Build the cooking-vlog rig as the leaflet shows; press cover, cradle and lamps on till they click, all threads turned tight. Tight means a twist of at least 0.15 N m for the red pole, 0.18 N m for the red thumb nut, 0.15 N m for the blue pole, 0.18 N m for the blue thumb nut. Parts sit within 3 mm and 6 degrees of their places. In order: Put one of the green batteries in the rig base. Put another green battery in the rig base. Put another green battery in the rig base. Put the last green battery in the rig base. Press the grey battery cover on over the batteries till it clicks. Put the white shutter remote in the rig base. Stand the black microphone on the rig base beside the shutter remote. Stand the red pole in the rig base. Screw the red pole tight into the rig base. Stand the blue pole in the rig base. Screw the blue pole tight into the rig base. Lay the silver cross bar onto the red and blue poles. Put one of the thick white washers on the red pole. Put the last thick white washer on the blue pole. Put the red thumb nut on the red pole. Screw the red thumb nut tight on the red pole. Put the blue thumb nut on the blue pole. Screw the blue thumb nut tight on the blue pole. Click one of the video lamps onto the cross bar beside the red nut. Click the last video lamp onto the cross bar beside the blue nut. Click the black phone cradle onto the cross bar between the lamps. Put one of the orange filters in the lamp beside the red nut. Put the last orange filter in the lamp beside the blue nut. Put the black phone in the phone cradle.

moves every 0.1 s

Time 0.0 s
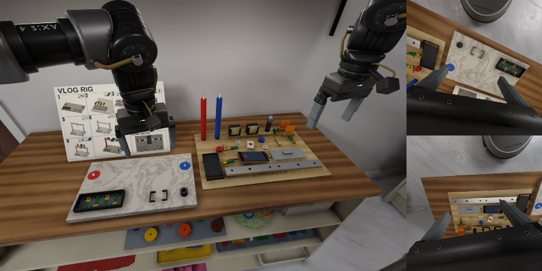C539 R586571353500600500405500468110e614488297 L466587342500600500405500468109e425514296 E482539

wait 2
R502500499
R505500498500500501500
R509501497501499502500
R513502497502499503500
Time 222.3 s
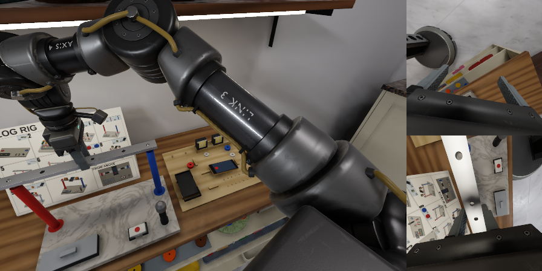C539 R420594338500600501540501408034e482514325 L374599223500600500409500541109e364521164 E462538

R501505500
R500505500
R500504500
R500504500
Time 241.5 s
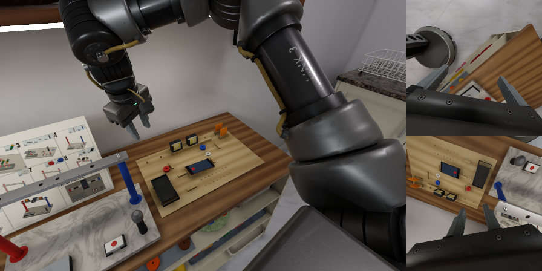C539 R456581356503597523455522413038e514496338 L374600223500600500409500541109e364521164 E462538

hold
hold
hold
R501502501
R506510503498500501500
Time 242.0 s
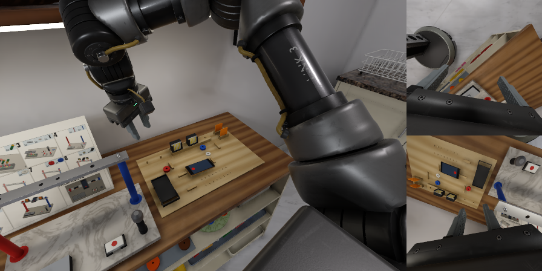C539 R456581356503597523455522413038e514496338 L374600223500600500409500541109e364521164 E462538

R512520507495500501500
R520532512492500502500
R525541516491500502500
R528546517490500502500
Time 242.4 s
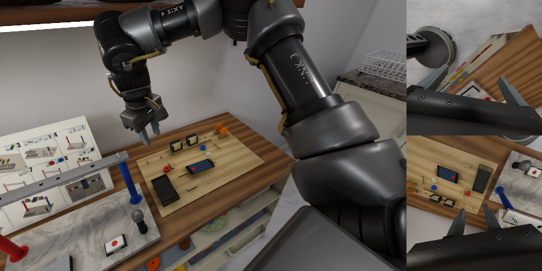C539 R463591360501599515455514412038e521503347 L374600223500600500409500541109e364521164 E462538

R528546517490500502500e528531528
R528544519490500502500e529535527
R529542523492501502500e529538525
R529540528495501501500
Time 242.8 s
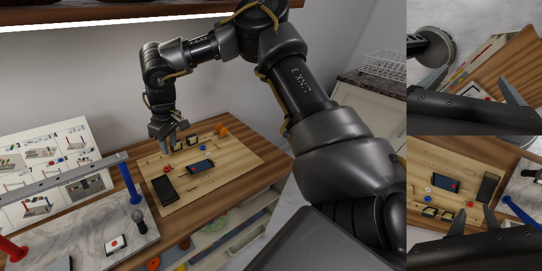C539 R473608368499600502454501411038e532517358 L374600223500600500409500541109e364521164 E462538

R530537532e523533517
R529534534e521532514
R530533535
R529533536
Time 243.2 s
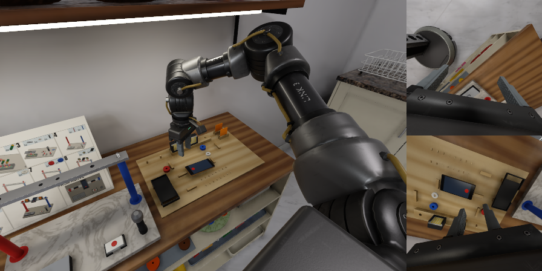C539 R484622380499600500454499411038e540529364 L374600223500600500409500541109e364521164 E462538

R530532537500500499500e514528508
R530532537e512529507
R530533538e511534507
R529533537
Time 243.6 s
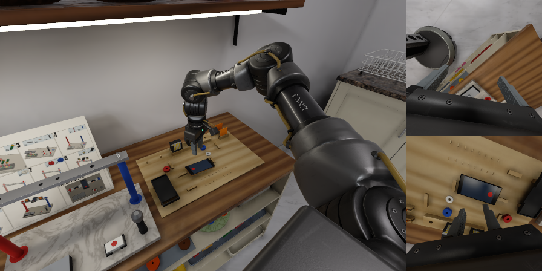C539 R496635395499600499454499411038e545541366 L374600223500600500409500541109e364521164 E462538

R529532536
R525528532e501524502
R519521525e499521501
R511512514e500515500
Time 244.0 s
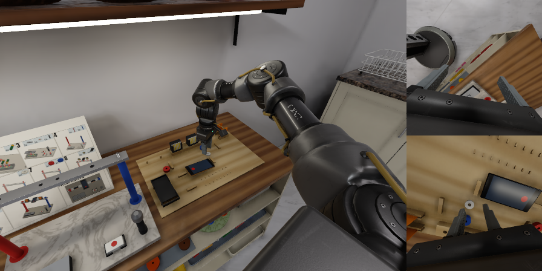C539 R505646407499600499454499411038e545550367 L374600223500600500409500541109e364521164 E462538

R505504505
hold
hold
hold
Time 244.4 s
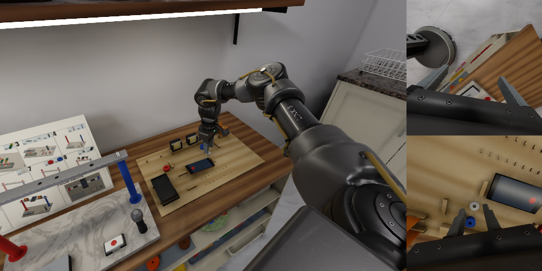C539 R507646408499600500454500411038e546551368 L374598223500600500409500541109e364520164 E462538

R499508501500501499500
R499514501
R499517500500500499500
R500513499
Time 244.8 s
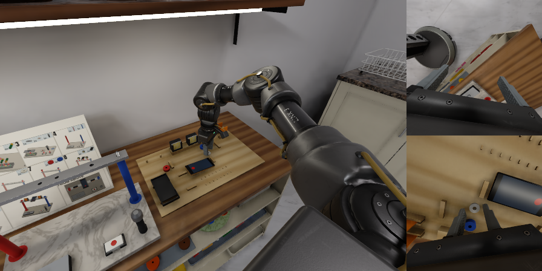C539 R506650408501600500453500412038e544554367 L374598223500600500409500541109e364520164 E462538

R500507499
R500503500
hold
R500500500500500500479
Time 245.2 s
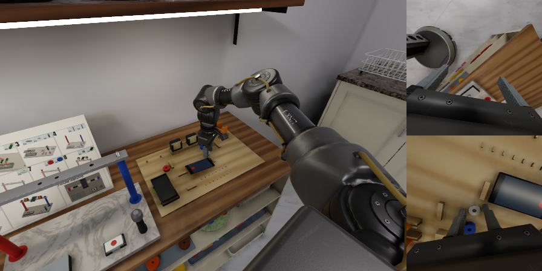C539 R506652408501600500454500411038e543555367 L374598223500600500409500541109e364520164 E462538

hold
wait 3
R500500500500500500494
hold
hold
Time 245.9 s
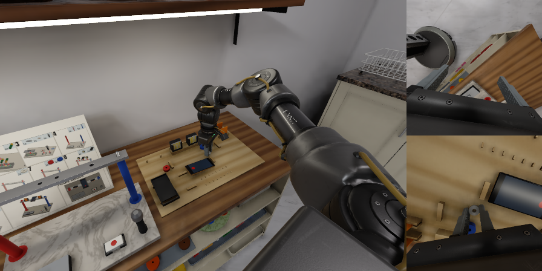C539 R506652408501600500454500411022e543555367 L374598223500600500409500541109e364520164 E462538

R500491500
R499482499
R494472496500499500500
R489469489500498500500
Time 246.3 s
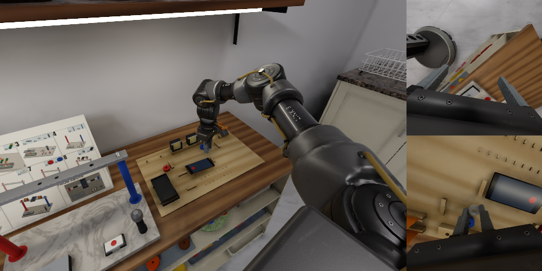C539 R505645407500600500454500411022e544551367 L374598223500600500409500541109e364520164 E462538

R478466480499495500500
R471467472499492500500
R465466467499484500500e488472496
R466467465500477499500e486472495
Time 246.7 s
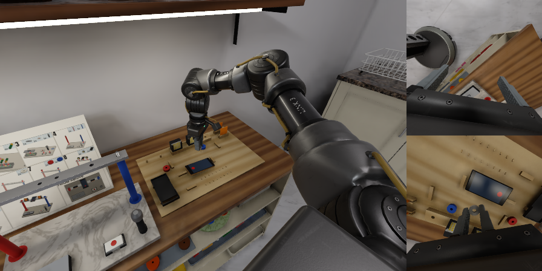C539 R494632397500600500468500405022e543543367 L374598223500600500409500541109e364520164 E462538

R467466464500470499500e484472494
R467466464499466499500e483474493
R468466465499464499500e481472491
R468467465499464499500e478471489
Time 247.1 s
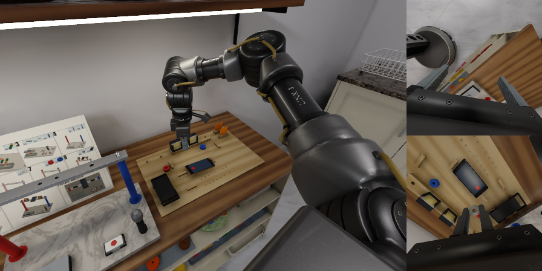C539 R483621385501600500506500400022e536532364 L374599223500600500409500541109e364520164 E462538

R468467464500465499500
R468466464500465500500
R468466464499465500500e475469483
R468467465499465499500e472465478
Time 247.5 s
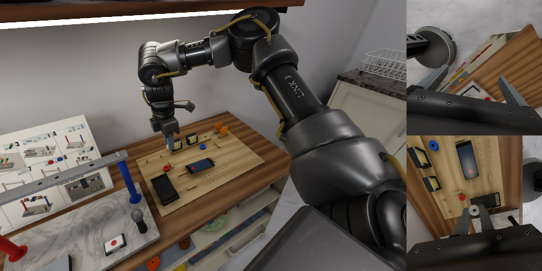C539 R471608371502600501551500414022e528521359 L374598223500600500409500541109e364520164 E462538

R468467465499465499500e471465475
R467467464500465499500
R466468465499465499500
R463471467499464499500
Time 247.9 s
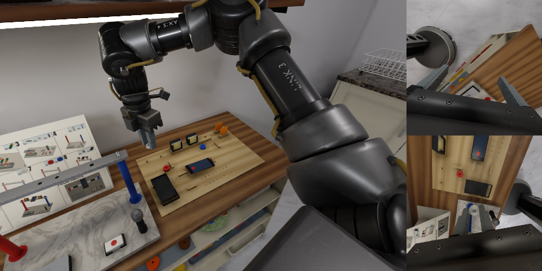C539 R457594356503600501587498451022e517509349 L374598223500600500409500541109e364520164 E462538

R460478471499463500500
R458486474499463502500
R462493480498468502500
R469497486499474502500
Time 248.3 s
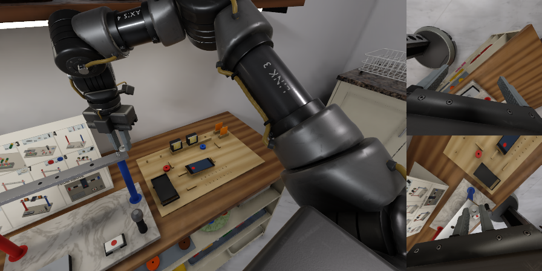C539 R442588347501600501600499495022e504504339 L374598223500600500409500541109e364520164 E462538

R482499493499485502500
hold
hold
hold
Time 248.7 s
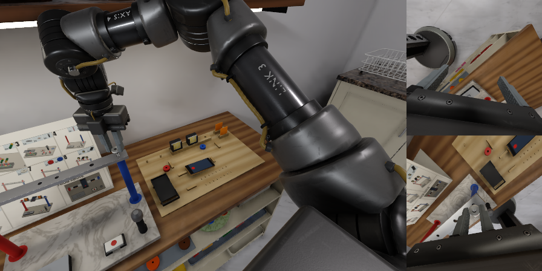C539 R439588345500600500600500504022e501505337 L374598223500600500409500541109e364520164 E462538

hold
R500501500
R500502500
R500504500
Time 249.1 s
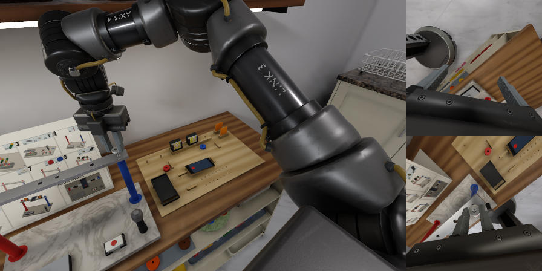C539 R439589345500600500600500504022e501505337 L374598223500600500409500541109e364520164 E462538

R500505500
R500506500
R500506500
R501506500
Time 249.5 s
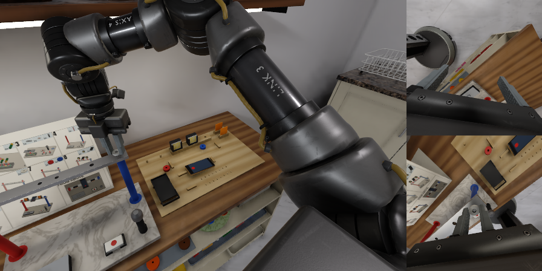C539 R439591345500600500600500504022e500506338 L374598223500600500409500541109e364520164 E462538

R501505500
R500505500
R500506500
R500506500
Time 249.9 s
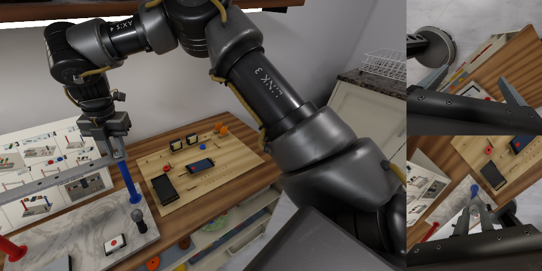C539 R439593345500600500600500504022e500507338 L374598223500600500409500541109e364520164 E462538

hold
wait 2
R500501500500500500510
R500500500500500500507
hold
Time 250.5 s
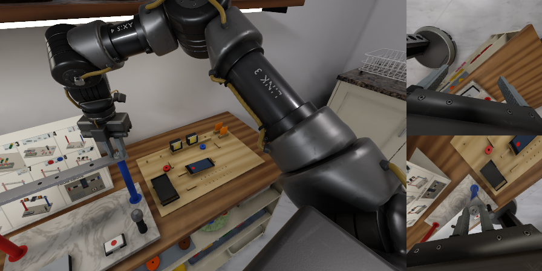C539 R439594345500600500600500504025e500508339 L374598223500600500409500541109e364520164 E462538

hold
hold
hold
R502491501500499500500
R506483502500496500500
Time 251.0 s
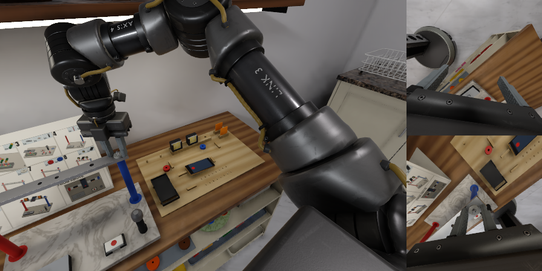C539 R439592346500600500600500505029e500507338 L374598223500600500409500541109e364520164 E462538

R521483506500485501500
R538490509500473501514
R548497513500465501500
R547501515500463501500
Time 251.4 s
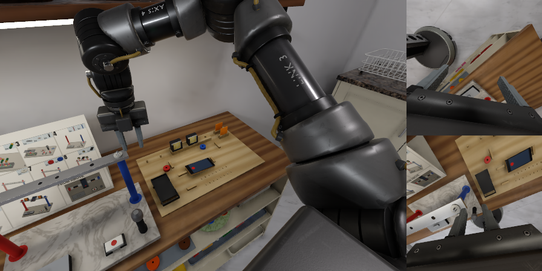C539 R453589349499600500592501539040e512502342 L374598223500600500409500541109e364520164 E462538

R540508517501462501500
R532517518501462500500e528508517
R521528520501462499500e514521520
R514539523500462498500e503532522
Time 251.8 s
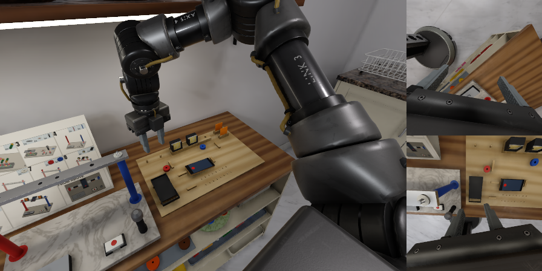C539 R464596357498600501562501579043e524504349 L374599223500600500409500541109e364521164 E462538

R508546526501462497500e495538521
R505549526501462497500e492541519
R503550526501462498500e490540516
R502550526500462498500e490540513
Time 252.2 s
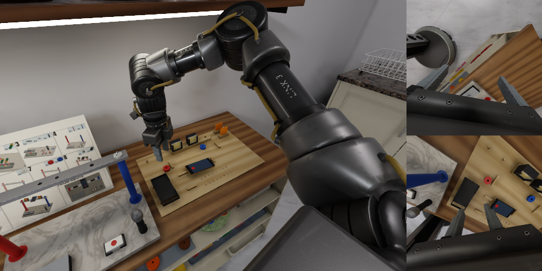C539 R466613365501600501523499597043e522519356 L374599223500600500409500541109e364520164 E462538

R500548526500462498500e487539510
R497549527500462498500e486544509
R493547527499464500500e487543507
R490547527498467502500e488544505
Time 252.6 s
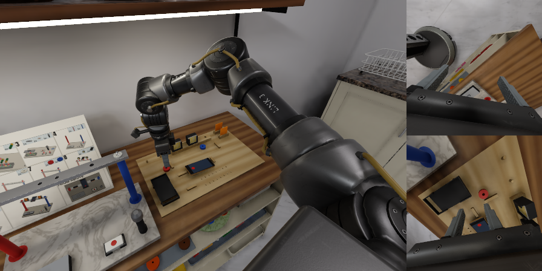C539 R464634377503600500469500595043e516535359 L374599223500600500409500541109e364520164 E462538

R489538523499473503500e489536502
R491529517500479503500e490529500
R494515510500488502500e495516500
hold
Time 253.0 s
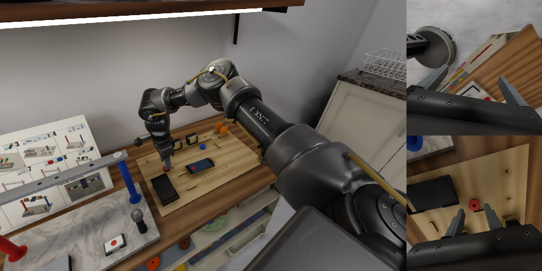C539 R461644383500600499447500585043e512547360 L374598223500600500409500541109e364520164 E462538

hold
hold
hold
R500506499
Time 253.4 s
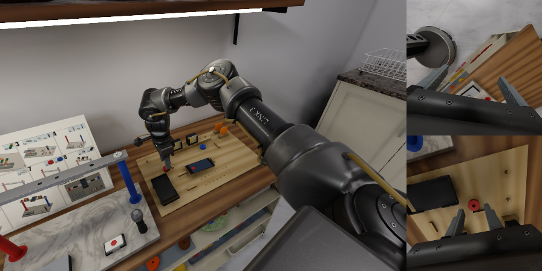C539 R461643383499600500447500585043e512547360 L374598223500600500409500541109e364520164 E462538

R500512499
R500517499500500499500
R500517500
R500514499
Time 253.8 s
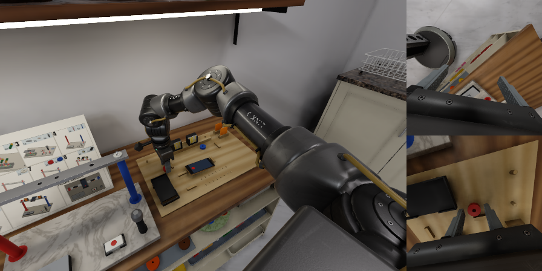C539 R461649382500600500447501585043e511550359 L374598223500600500409500541109e364520164 E462538

R501510500
R501506500
hold
hold
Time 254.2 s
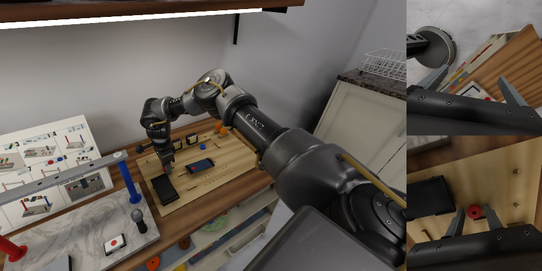C539 R461652382500600500447500585043e510552359 L374598223500600500409500541109e364520164 E462538

R500499500500500500480
hold
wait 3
R500500499500500500494
hold
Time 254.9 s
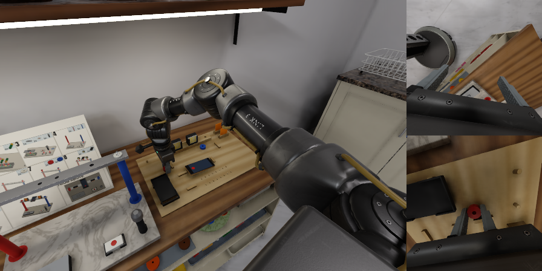C539 R461652382500600500447501585027e511552359 L374598223500600500409500541109e364520164 E462538

hold
hold
R500492500
R500483500
R500472497
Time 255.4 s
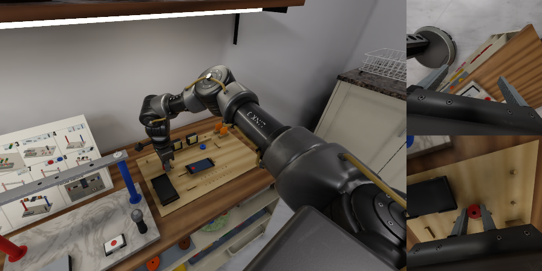C539 R461648382500600500447500585027e511550359 L374598223500600500409500541109e364520164 E462538

R501466493500499500500
R501459485499497502500
R502454478498496502500
R503451473497496503500
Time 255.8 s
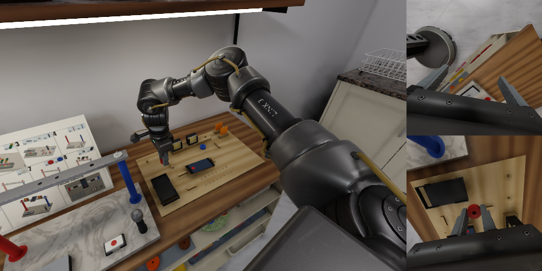C539 R462632376498600499444500583027e517540360 L374598223500600500409500541109e364520164 E462538

R503450472497496502500
R503451472498496503500
R502452473498496503500
R502452472498495503500
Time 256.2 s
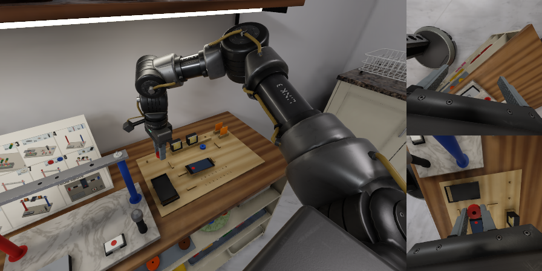C539 R463613366494600496440499580027e525528360 L374598223500600500409500541109e364520164 E462538

R502452472497495502500
R498451472498495502500e510469490
R493453472498496502500e503463484
R485455473501494499500e486460477
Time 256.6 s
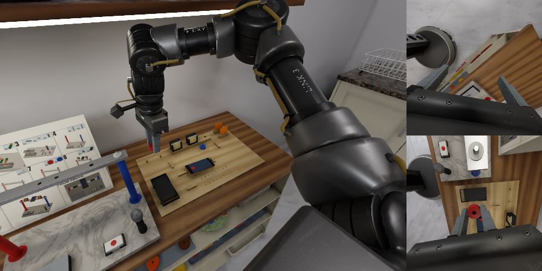C539 R462597356491599494435499576027e529516356 L374598223500600500409500541109e364520164 E462538

R478458474504493495500e469457467
R470463476507492492500e453459458
R466468478508492491500e447465452
R469475482507493492500
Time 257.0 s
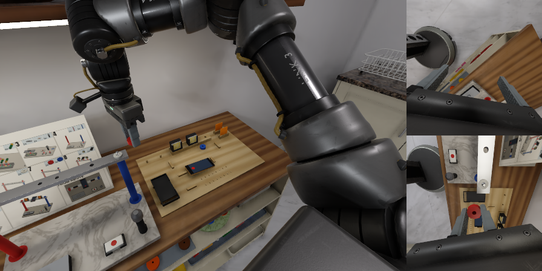C539 R452583347500600501428500569027e514501342 L374599223500600500409500541109e364520164 E462538

R477482487505495494500
R488490494e479491478
R496496498501499499500
hold
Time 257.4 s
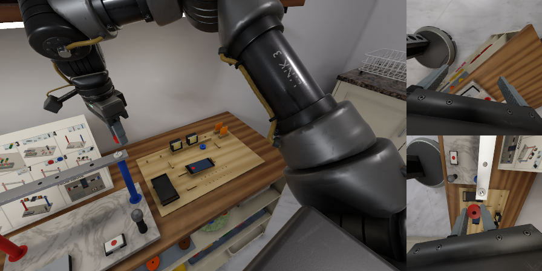C539 R446578344506600505425501566027e504496332 L374598223500600500409500541109e364520164 E462538

hold
hold
hold
B500500501
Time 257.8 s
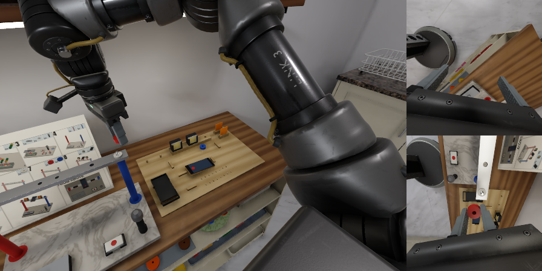C539 R446578344505600505425501566027e504496332 L374598223500600500409500541109e364520164 E462538

B500500508
B500500521
R499499499 L500500499 B500500538
R498499498 B500500553
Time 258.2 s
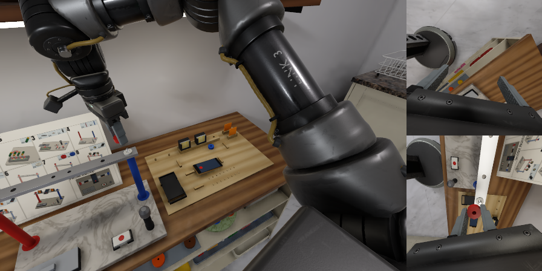C539 R446578343505600505425501566027e506496332 L374598223500600500409500541109e363520166 E462538

R497499498500499499500 L499501497 B500500564
B500500572
L500500498 B500500575
R501500500 B500500576
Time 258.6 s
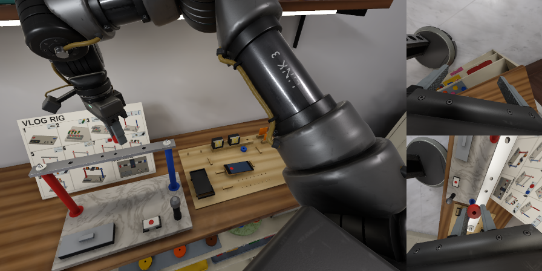C539 R446578343506600505424501565027e504496331 L374599223500600500409500541109e364521163 E462538

B500500574
B500500567
B500500558
L501499501 B500500547
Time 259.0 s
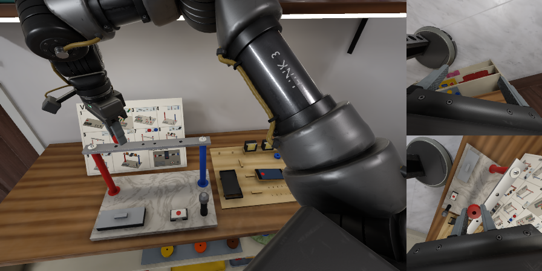C539 R446578343506600505424501565027e505496332 L374599222500600500409500541109e364521166 E462538

R502500501500500501500 L501499502 B500500531
B500500516
R503500502 L501499503
R502500502
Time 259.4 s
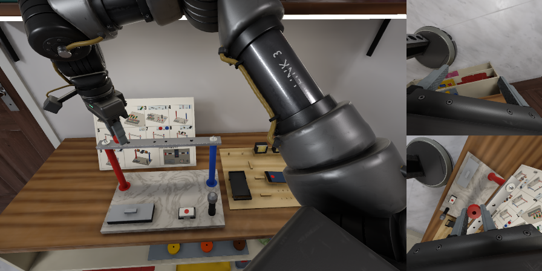C539 R446578344505600505424501565027e504496332 L374598223500600500409500541109e364521164 E462538

hold
hold
hold
R493503505500498501500
